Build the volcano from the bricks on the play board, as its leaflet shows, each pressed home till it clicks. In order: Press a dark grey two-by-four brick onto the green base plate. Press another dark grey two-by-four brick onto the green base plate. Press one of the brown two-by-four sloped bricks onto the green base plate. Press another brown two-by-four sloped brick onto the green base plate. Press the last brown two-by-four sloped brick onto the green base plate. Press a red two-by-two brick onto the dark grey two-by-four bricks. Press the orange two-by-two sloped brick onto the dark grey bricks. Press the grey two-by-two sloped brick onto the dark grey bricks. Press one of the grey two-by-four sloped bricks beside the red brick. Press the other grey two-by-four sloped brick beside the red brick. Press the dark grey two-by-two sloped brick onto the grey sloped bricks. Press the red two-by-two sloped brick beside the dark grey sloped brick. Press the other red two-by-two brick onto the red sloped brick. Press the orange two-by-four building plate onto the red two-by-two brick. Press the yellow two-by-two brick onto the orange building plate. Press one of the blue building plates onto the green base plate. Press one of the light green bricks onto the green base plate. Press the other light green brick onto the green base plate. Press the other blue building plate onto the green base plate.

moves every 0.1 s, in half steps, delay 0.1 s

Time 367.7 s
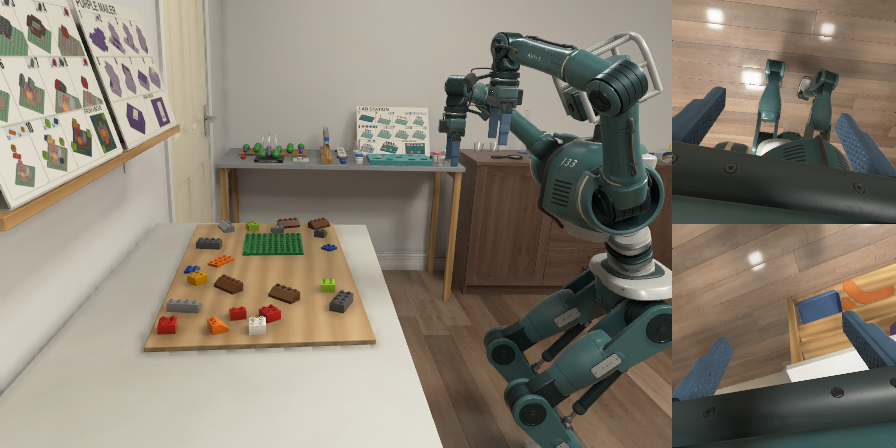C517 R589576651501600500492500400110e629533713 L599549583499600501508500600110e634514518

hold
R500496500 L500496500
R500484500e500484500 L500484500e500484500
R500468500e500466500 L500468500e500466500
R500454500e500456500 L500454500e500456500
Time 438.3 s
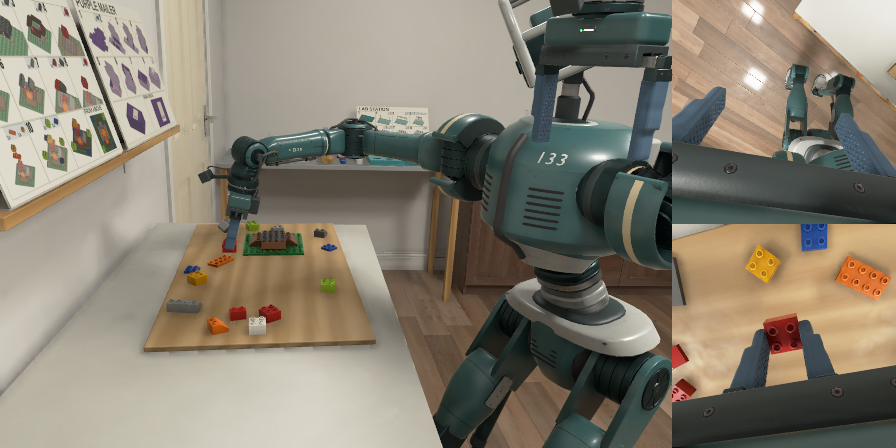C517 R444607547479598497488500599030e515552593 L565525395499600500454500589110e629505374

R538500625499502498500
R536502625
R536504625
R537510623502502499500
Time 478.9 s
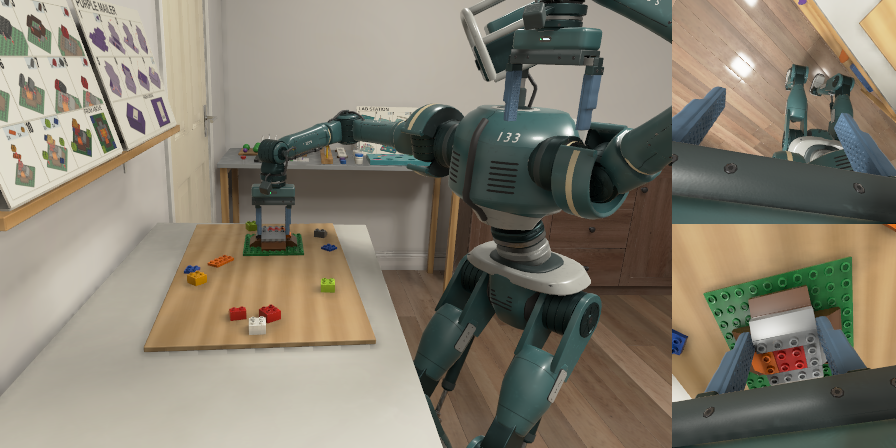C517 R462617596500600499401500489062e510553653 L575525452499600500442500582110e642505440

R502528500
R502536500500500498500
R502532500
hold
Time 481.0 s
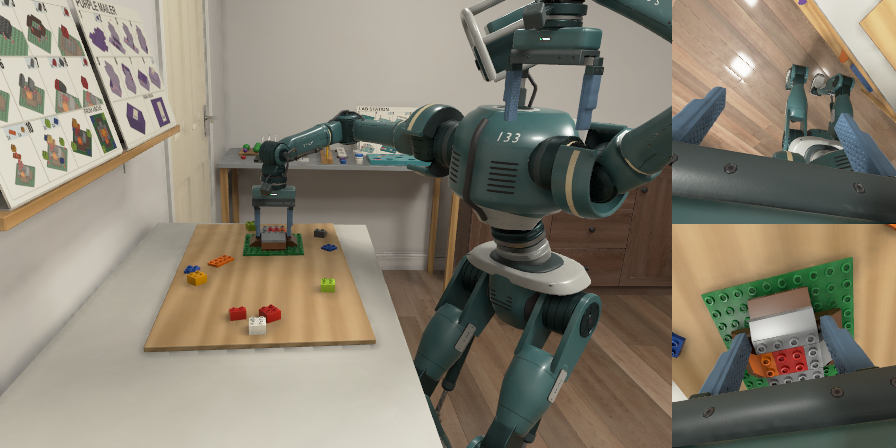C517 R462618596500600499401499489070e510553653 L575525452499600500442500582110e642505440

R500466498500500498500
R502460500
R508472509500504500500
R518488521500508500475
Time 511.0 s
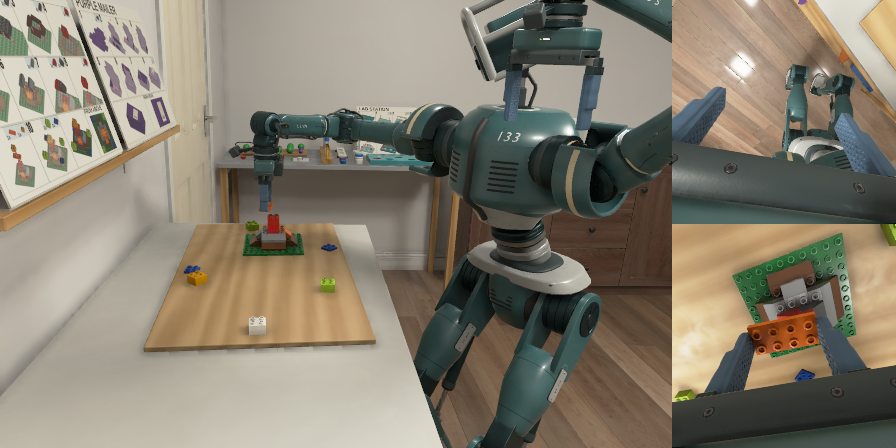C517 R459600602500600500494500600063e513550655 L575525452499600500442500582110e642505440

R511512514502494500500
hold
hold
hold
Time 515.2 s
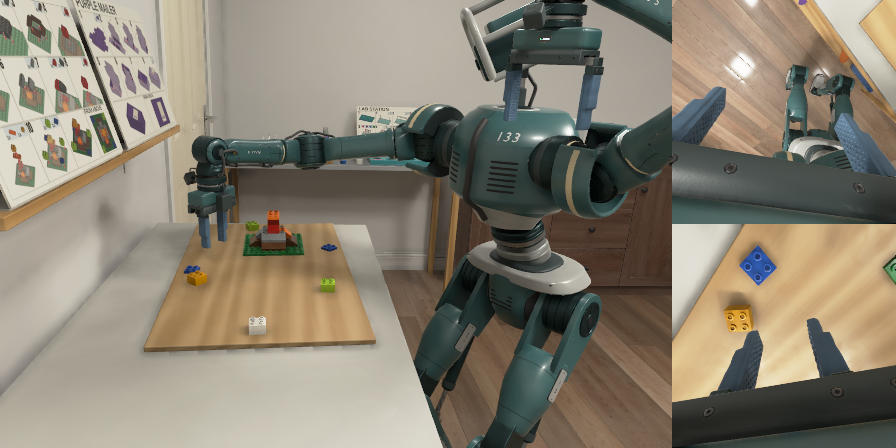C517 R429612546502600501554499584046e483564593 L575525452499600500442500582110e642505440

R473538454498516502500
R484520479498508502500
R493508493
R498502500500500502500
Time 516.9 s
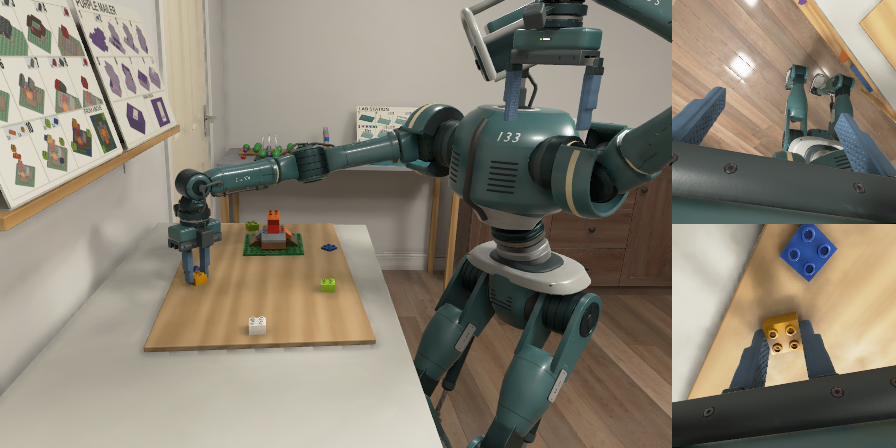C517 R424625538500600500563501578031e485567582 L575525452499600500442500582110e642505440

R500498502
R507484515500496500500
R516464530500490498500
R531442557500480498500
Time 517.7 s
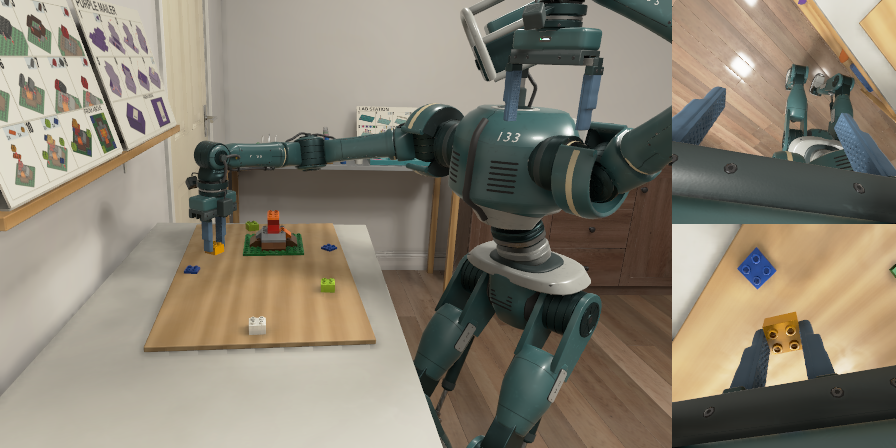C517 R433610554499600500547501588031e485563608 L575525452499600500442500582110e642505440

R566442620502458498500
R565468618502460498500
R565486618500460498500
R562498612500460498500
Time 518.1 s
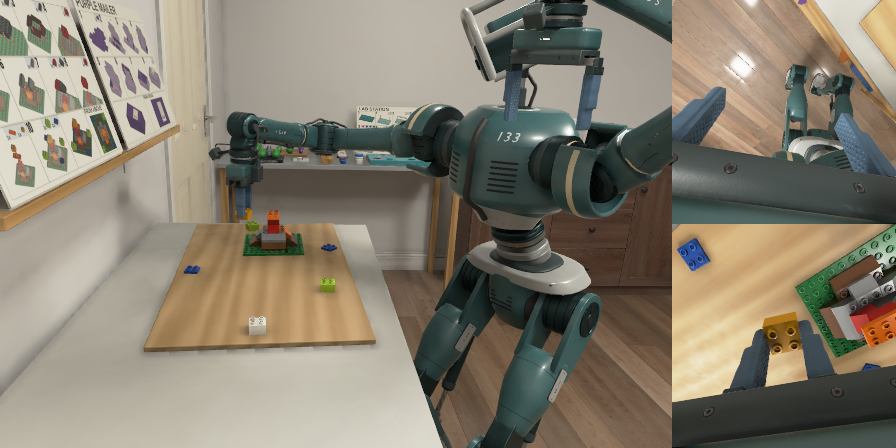C517 R447598580499600500518500598031e495558636 L575525452499600500442500582110e642505440

R557502603500464498500
R544506579500472498500
R528512552502482500500
R513510526502492500500
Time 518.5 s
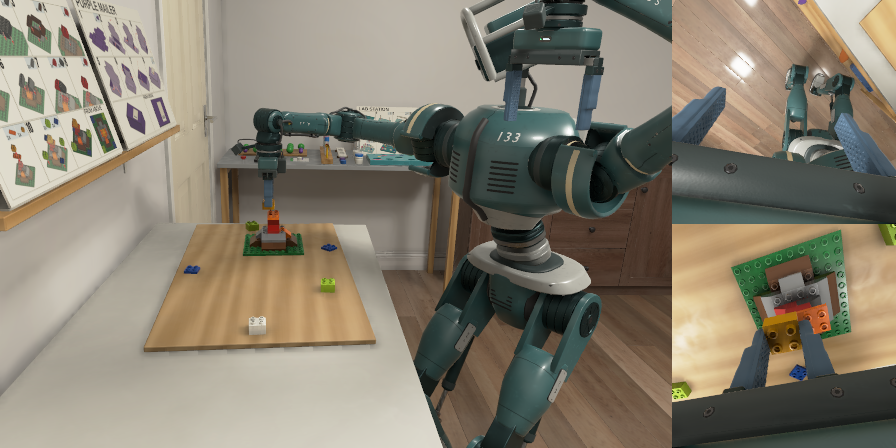C517 R459598601500600499493501600031e511551654 L575525452499600500442500582110e642505440

hold
hold
hold
R500508500498500500500
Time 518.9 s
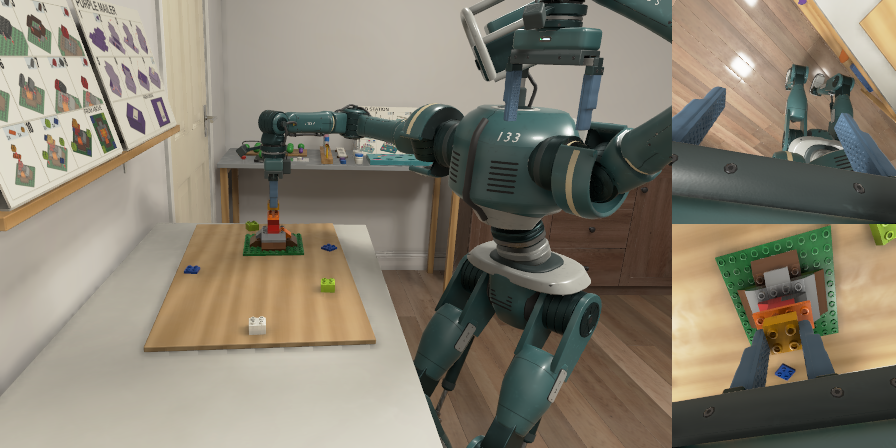C517 R461599604500600500489500599030e514550656 L575525452499600500442500582110e642505440

R500514502
R500516502
R498514500
R500516500
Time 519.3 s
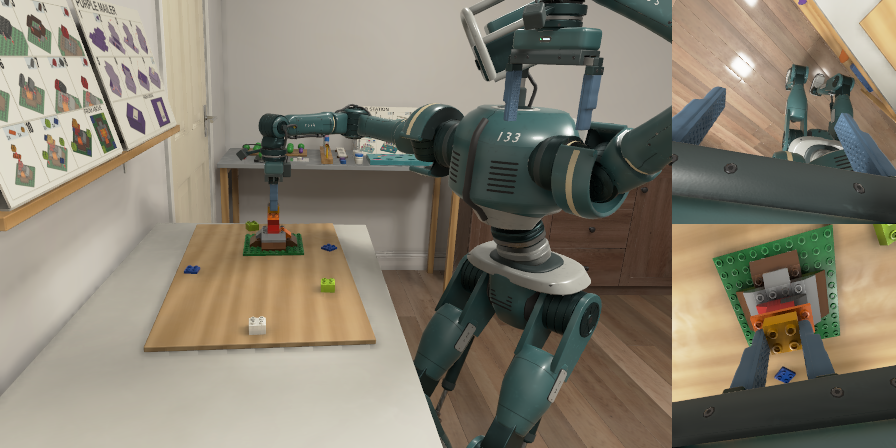C517 R461602604500600499489501599030e515549657 L575525452499600500442500582110e642505440

R500518500
R500528500
R500534500
R500536500
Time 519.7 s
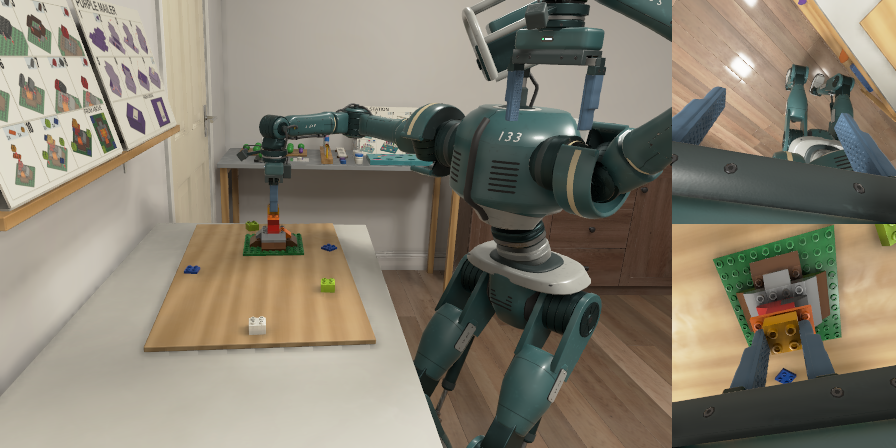C517 R461602604499600498489502599031e515549657 L576525452499600500442499582110e642505440

R500532500
R500516500
R500506500
R500504500
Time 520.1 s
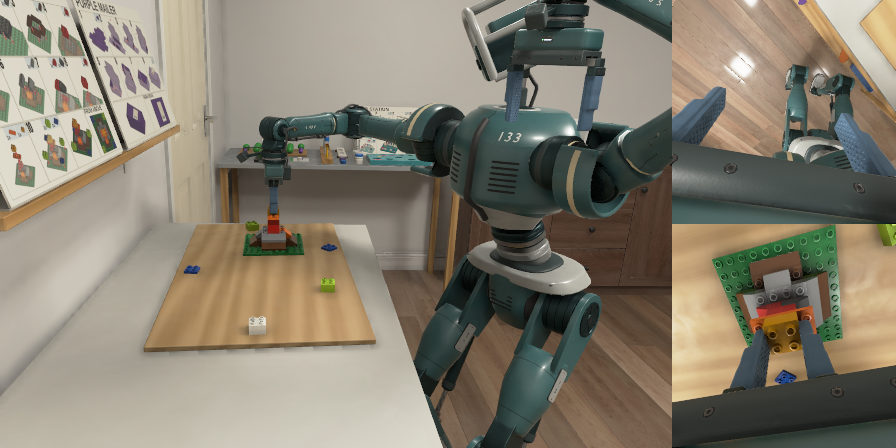C517 R461603604499600499489501599031e515549657 L575525452499600500442500582110e642505440

hold
hold
R500500500500500500500
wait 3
R500500500500500500510
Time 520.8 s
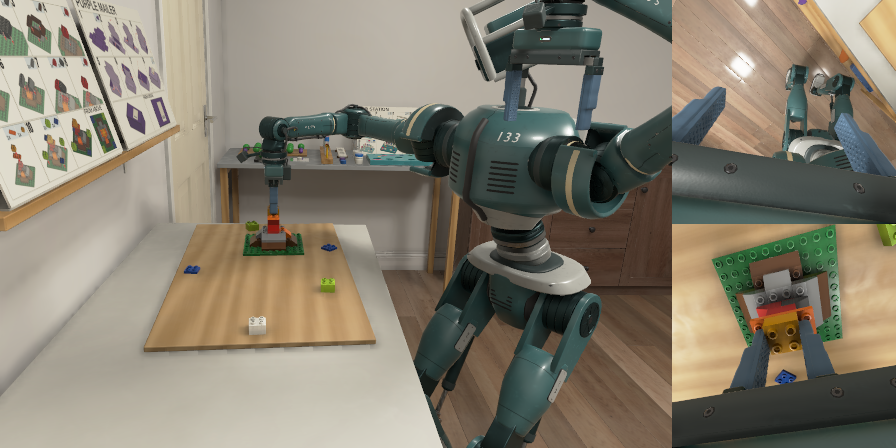C517 R461603604499600499489501599031e515549657 L575525452499600500442500582110e642505440

R500500500500500500506
hold
R500488500
R500472500
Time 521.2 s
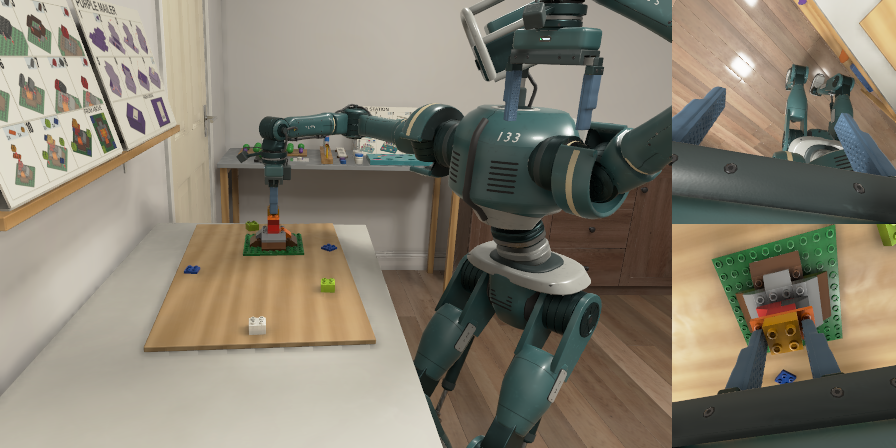C517 R461603604499600499489501599037e515549657 L575525452499600500442500582110e642505440

R502458500502498500500
R508454498502496500503
R526468495500484500500
R548486495500470500500
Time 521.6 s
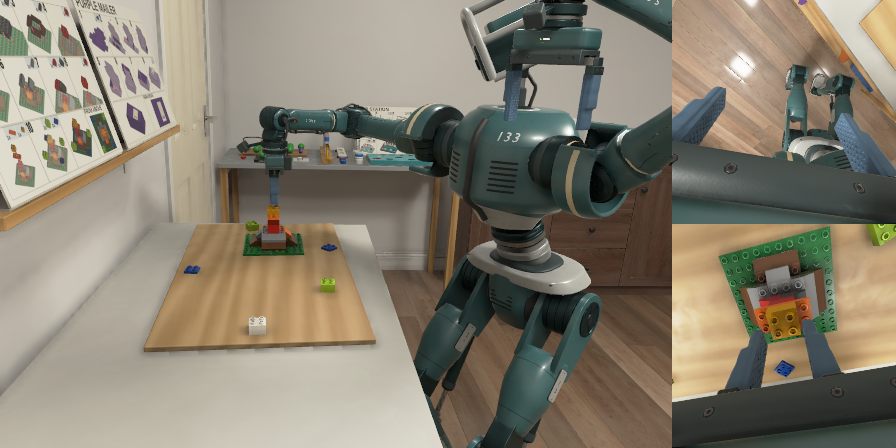C517 R462595604499600500488500599040e515549657 L575525452499600500442500582110e642505440

R574508492500456500500
R594528490502444498500
R604552490502438498500
R604572490500438500500
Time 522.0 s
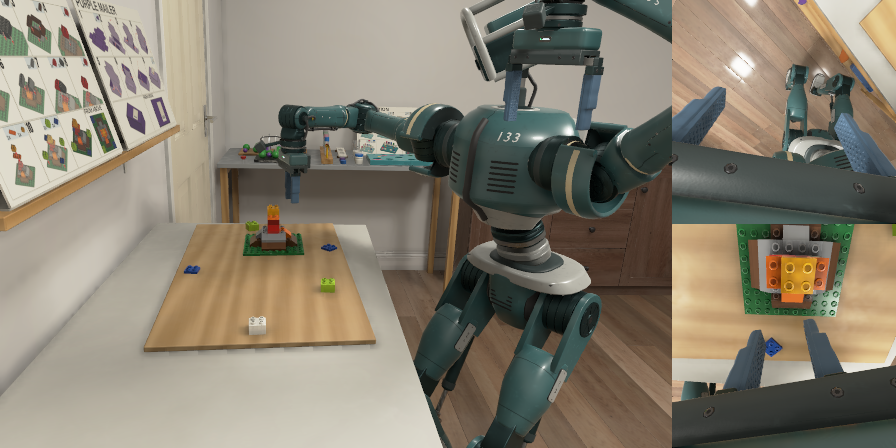C517 R476596602500600500458500591040e522545661 L575525452499600500442500582110e642505440

R592582490500446500500e538482515
R572580492500456498500e518494507
R546562495500472498500
R522542498500488500500
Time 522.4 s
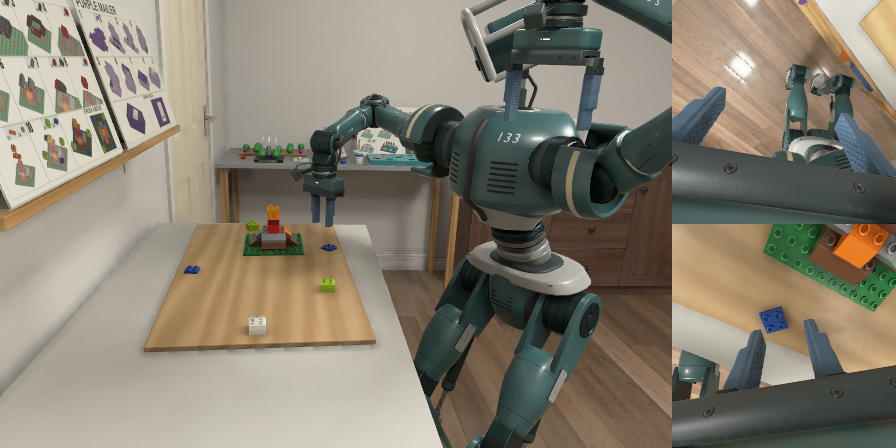C517 R496613601500600501426499567040e530541665 L575525452499600500442500582110e642505440

R508520498500496500500
R502508500
hold
hold
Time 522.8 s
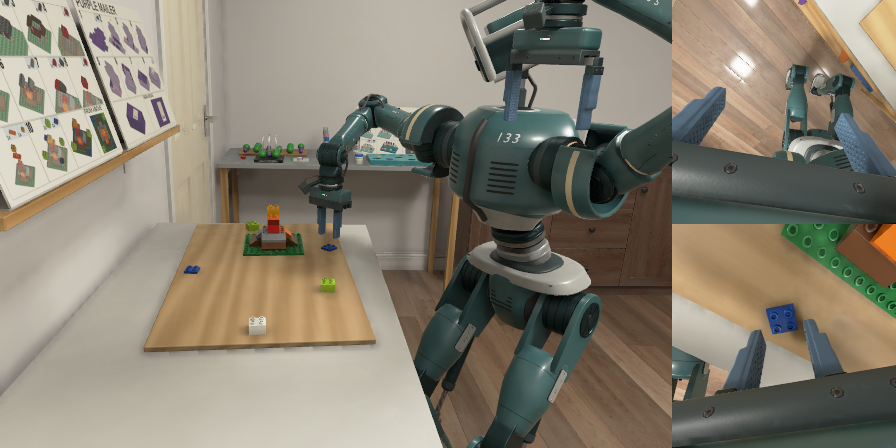C517 R499619600500600501422500562040e530541664 L575525452499600500442500582110e642505440

R502516500500504500500
R502532500500506500495
R502534500
R500524500
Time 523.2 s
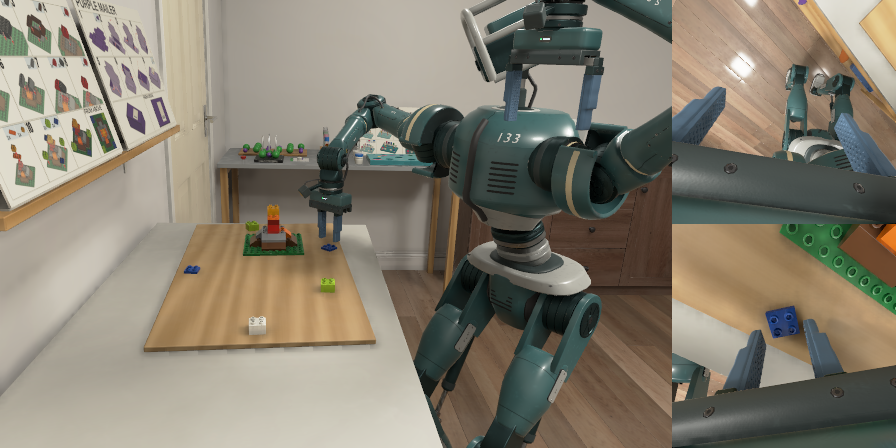C517 R499622600500600501423500564038e528542664 L575525452499600500442500582110e642505440

R500514500
R500510500
hold
R500500500500500500477
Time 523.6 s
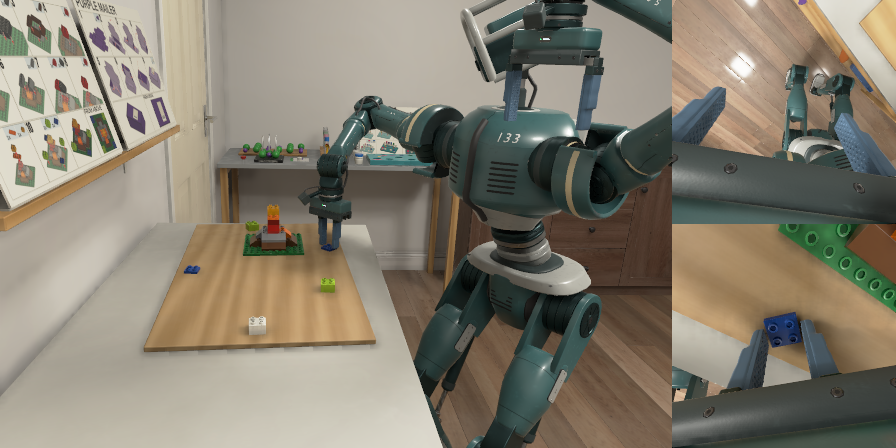C517 R499626600500600501424500564035e527542663 L575525452499600500442500582110e642505440

hold
hold
hold
R498498502500502500500
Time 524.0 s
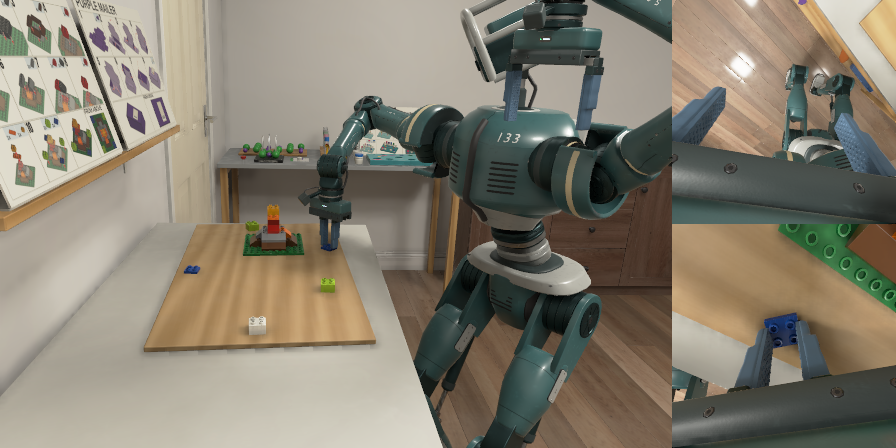C517 R499626600500600500424500565025e527542663 L575525452499600500442500582110e642505440

R488482511500510500500
R472462524500524500500
R450440546500546500500
R427428567500566500500
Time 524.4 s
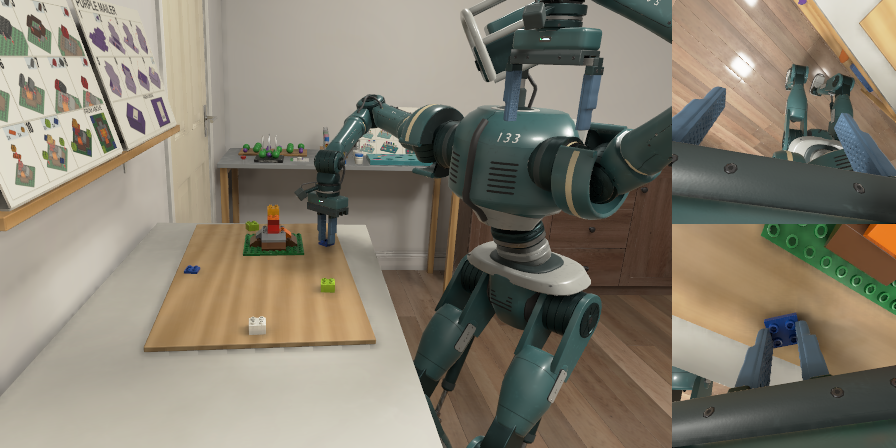C517 R495620604500600500433500574025e531540665 L575525452499600500442500582110e642505440

R419444577500574500500e524498510
R421468574500572500500
R439492555500556500500
R464510533502534500500
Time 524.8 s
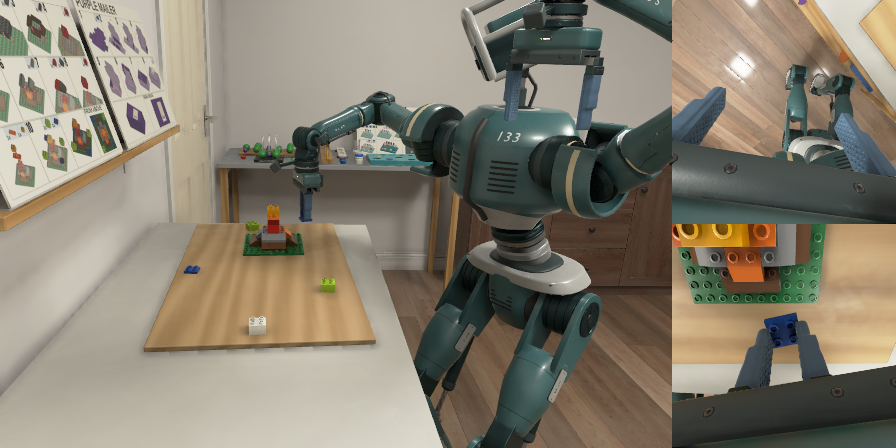C517 R478610619500600499479501598025e534539666 L575525452499600500442500582110e642505440

R483530518502516502500
R495546507
R500544500
R500534500
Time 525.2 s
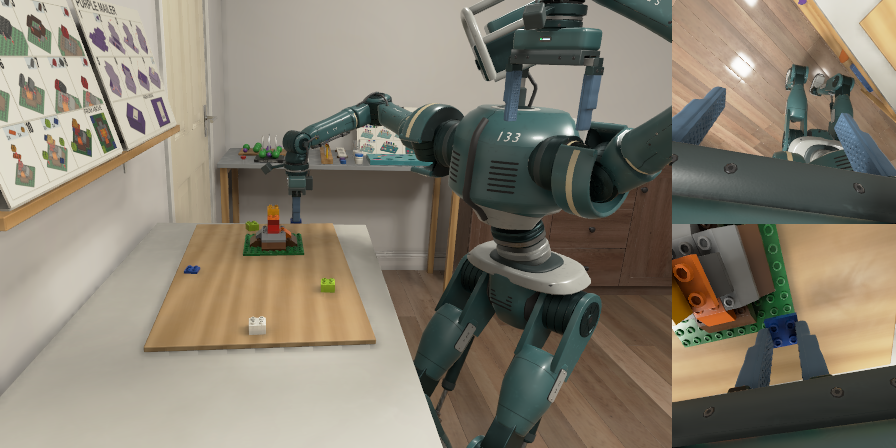C517 R475616622500600500490500599025e532540665 L575525452499600500442500582110e642505440

R500516500
hold
R502500500
hold
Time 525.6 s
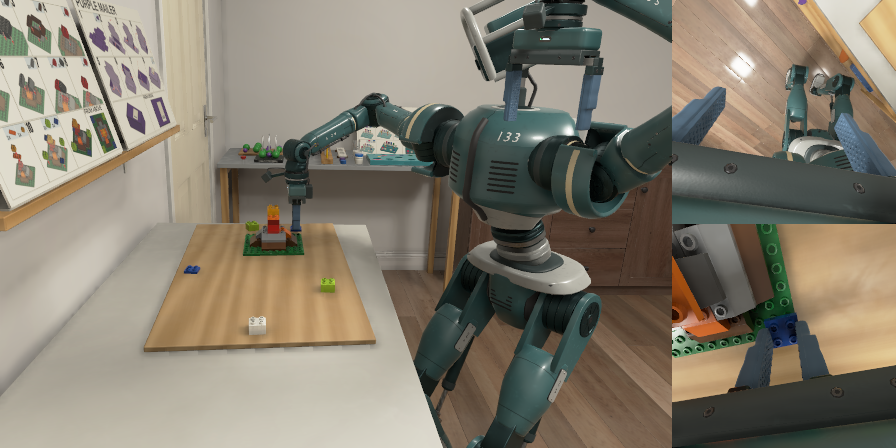C517 R475620622500600500489500599025e531540665 L575525452499600500442500582110e642505440

R500502500
R500508498
R500514498
R500516498
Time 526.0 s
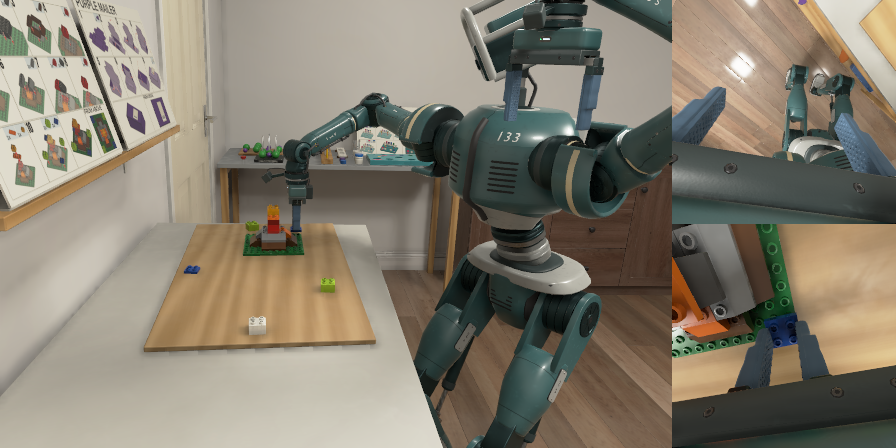C517 R475621622500600500489500599025e531540665 L575525452499600500442500582110e642505440

R500516498
R502516500
R500518500
R500524500
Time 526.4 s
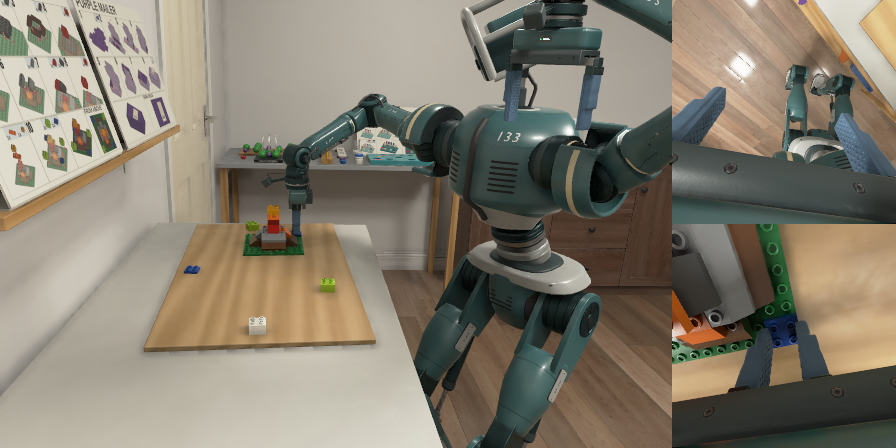C517 R475624622499600500489500599025e529541664 L575525452499600500442500582110e642505440

R502526500
R502528500
R502526500
R502514500
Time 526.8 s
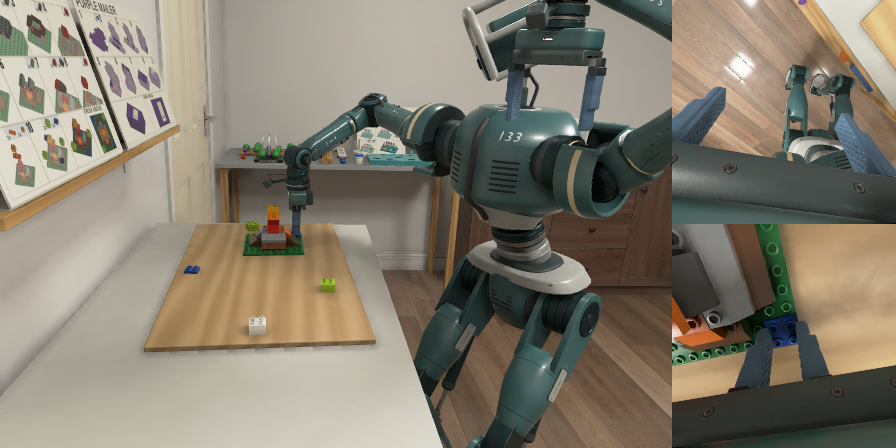C517 R475624622499600500489499599025e529541664 L576525451499600500442499582110e642505440

R502504500
R502500500
hold
hold
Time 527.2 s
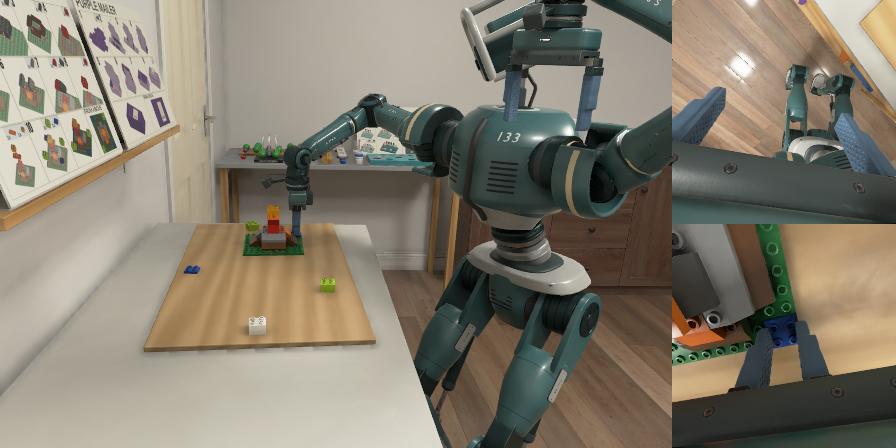C517 R475624622499600501489499599025e530541664 L575525452499600500442500582110e642505440

hold
R500500500500498498510
R500500500500498498509
hold
hold
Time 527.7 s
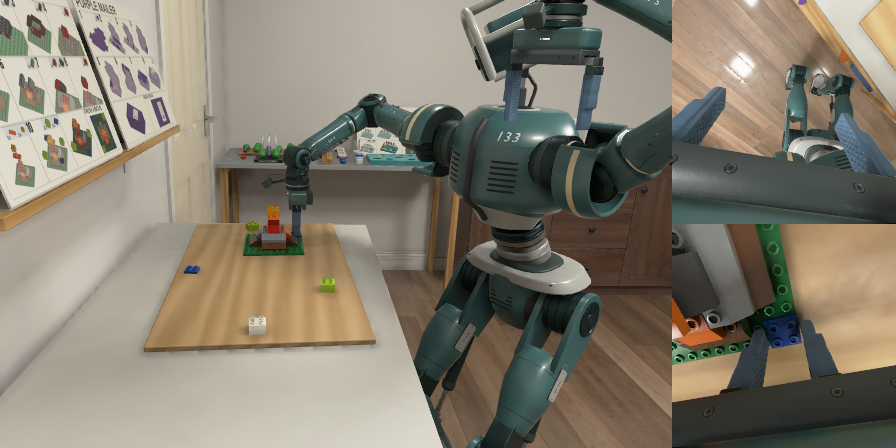C517 R475624622500600501488499599034e529541664 L575525452499600500442500582110e642505440

hold
R500494500
R500486500
R500470500
R500454500e515498505
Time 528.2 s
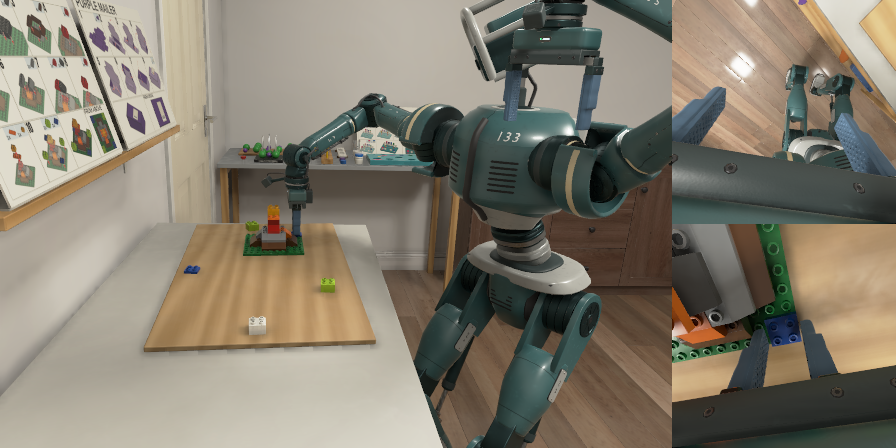C517 R475623622500600500488500599034e530540664 L575525452499600500442500582110e642505440

R494428501e520500508
R487412505500498500512e516502507
R467426517500490500500
R443454529500482500500
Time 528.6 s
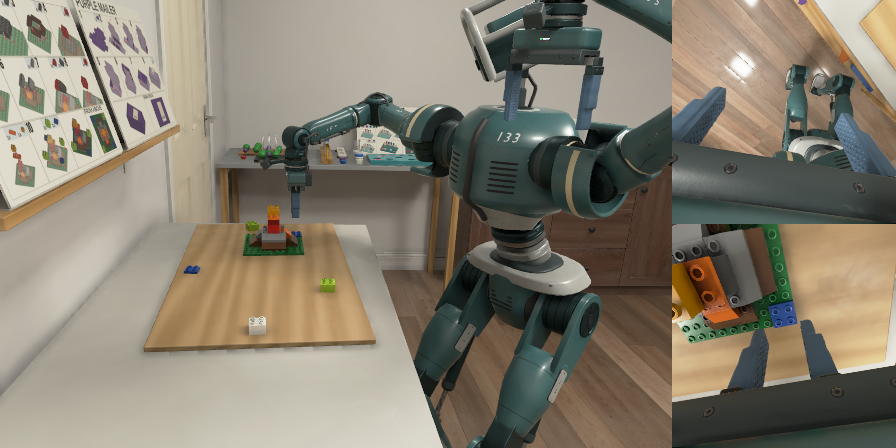C517 R474609622500600500488500599036e533540666 L575525452499600500442500582110e642505440

R414494541500474498500
R396530551500468500500
R394562553500466500500
R404576551502468500500
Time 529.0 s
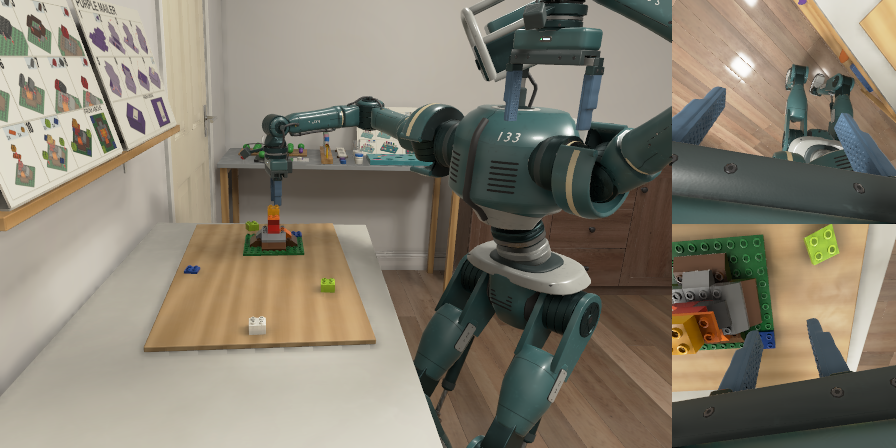C517 R457605630500600499470501595046e524544662 L575525452499600500442500582110e642505440

R430564538502476502500
R456542523502486502500
R480520512
hold
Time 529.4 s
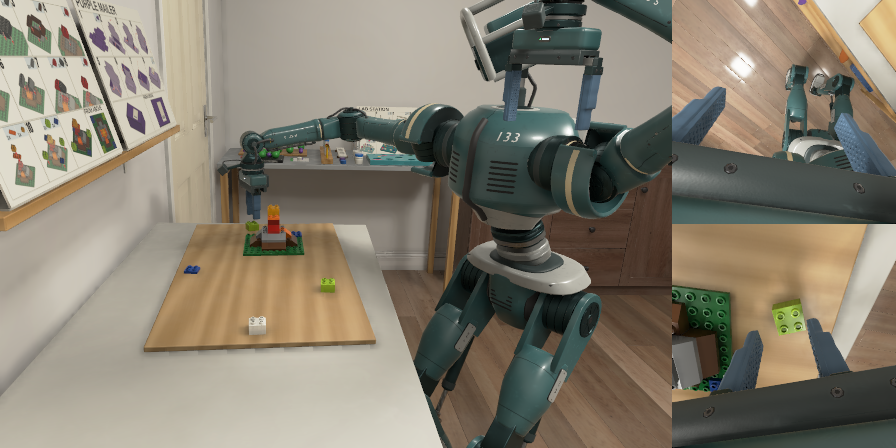C517 R441618638501600499454501589046e513551655 L575525452499600500442500582110e642505440

hold
R500500500
R500502500
R500510502
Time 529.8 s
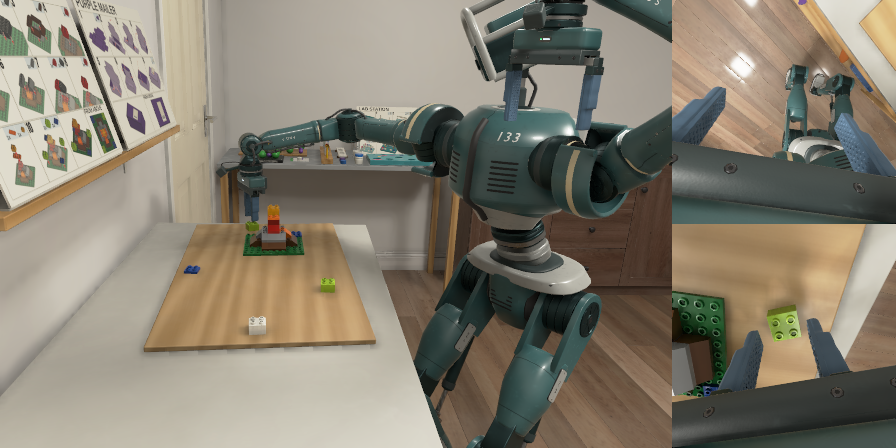C517 R441619639501600500453500588046e512552655 L575525452499600500442500582110e642505440

R502518502500502502495
R502526502
R500528502
R500522500
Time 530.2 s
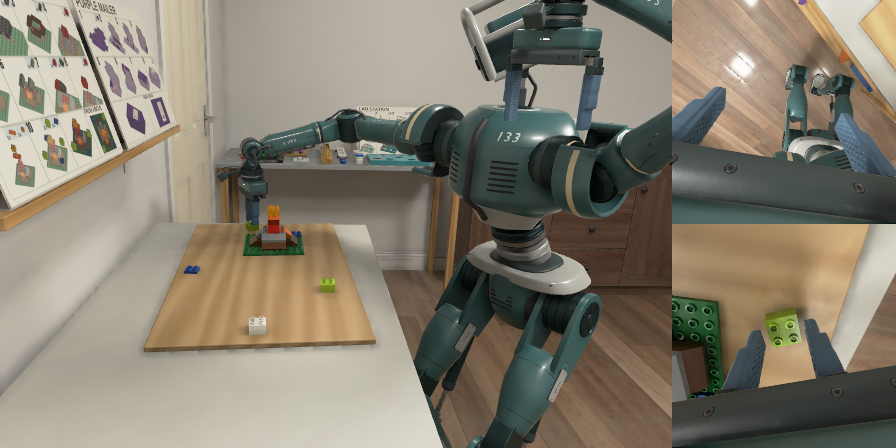C517 R441624639500600500454500589041e512552655 L575525452499600500442500582110e642505440

R500512500500500500477
R500504500
hold
hold
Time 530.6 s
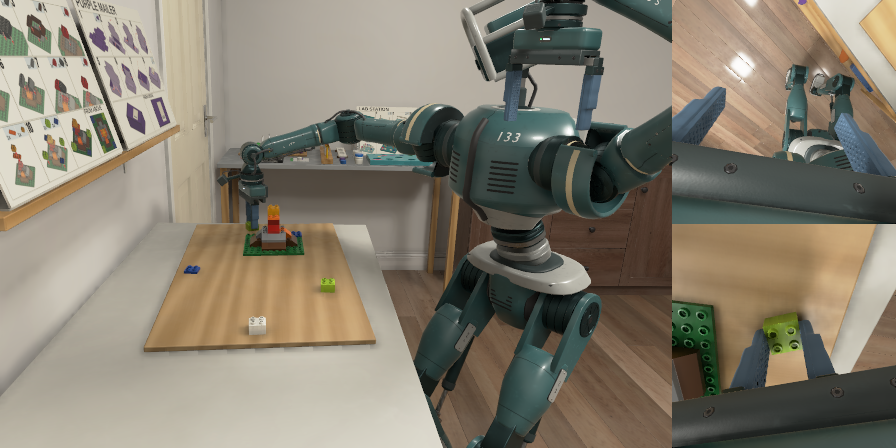C517 R441625639500600500454500589031e512552655 L575525452499600500442500582110e642505440

R500500498500498500500
R500488492502488500500
R501474484500472500500
R503464471500450500500
R504464456500428500500
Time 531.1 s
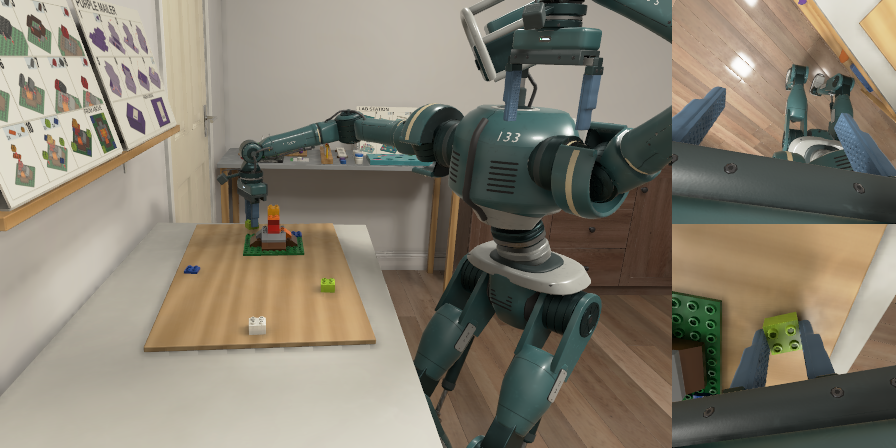C517 R441622637500600500442500581030e512552655 L575525452499600500442500582110e642505440

R506478446500412500500
R505494442500406498500
R505506444502408498500
R505510450500416500500
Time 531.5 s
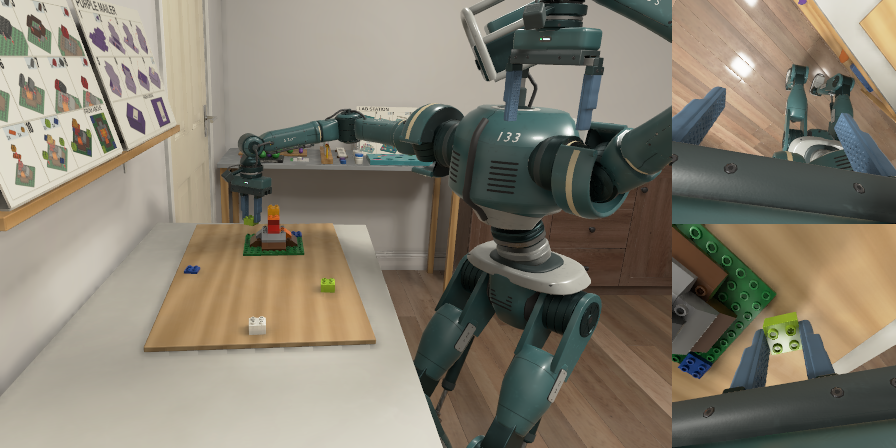C517 R442618627500600500407500537030e511552654 L575525452499600500442500582110e642505440

R505510462500438500500
R502508477500462500500
R500504490500482500500
R500502498
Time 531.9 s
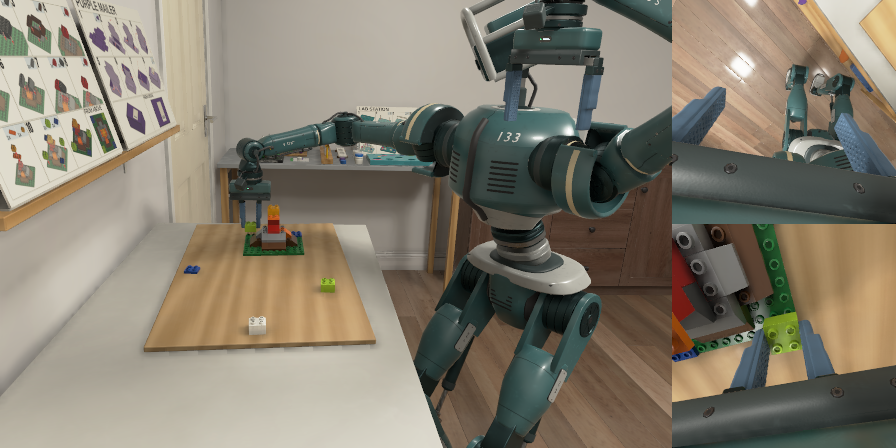C517 R443620618500600500401500489030e509554652 L575525452499600500442500582110e642505440

hold
hold
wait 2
R500500502
hold
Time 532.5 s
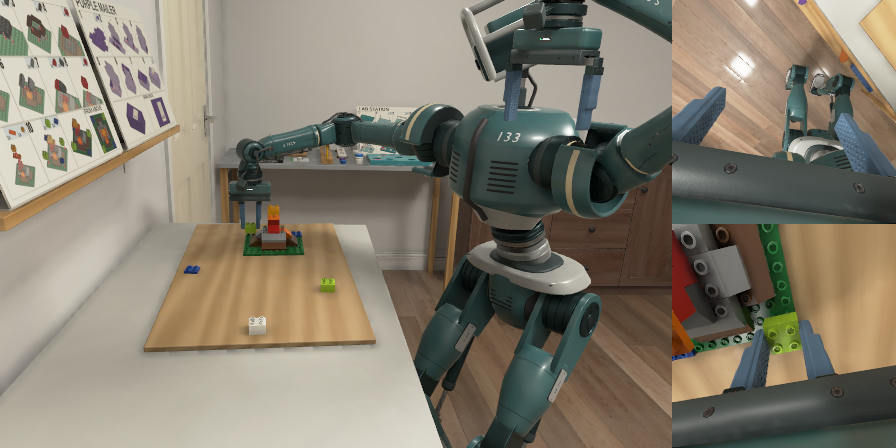C517 R443620618499600500401500489030e509554652 L575525452499600500442500582110e642505440

hold
hold
R502506500498500498500
R502512498
R502514498
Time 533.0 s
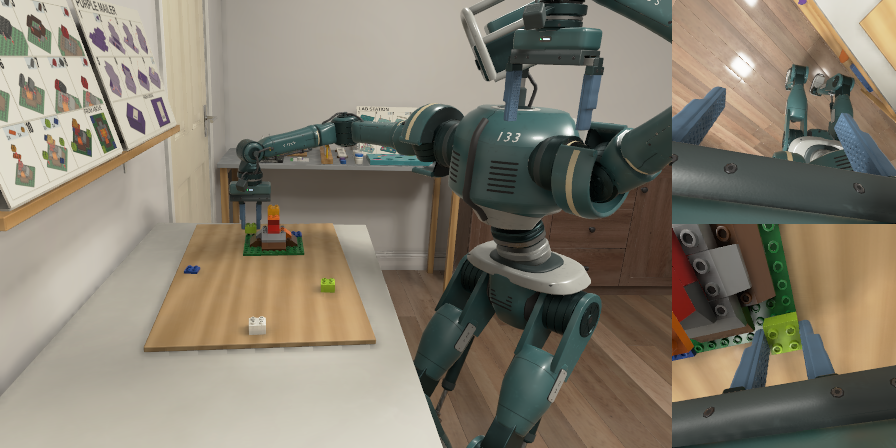C517 R443621618500600499401500489030e509554652 L575525452499600500442500582110e642505440

R500514498
R500516500
R500518500
R500524500
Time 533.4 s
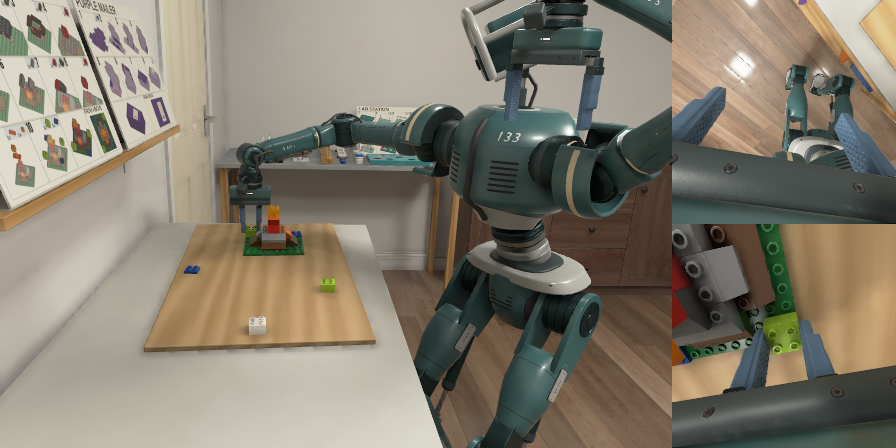C517 R443623618500600499401500489030e509555652 L575525452499600500442500582110e642505440

R500528500
R502526502
hold
R502516500
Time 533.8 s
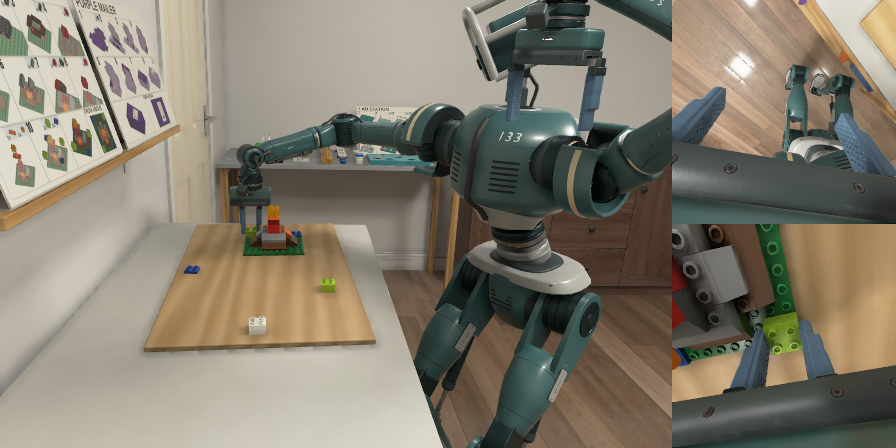C517 R443624618500600499401500489030e509555652 L576525451499600500442499582110e642505440

R500506500
R500504500
hold
hold
R502504502500498500510
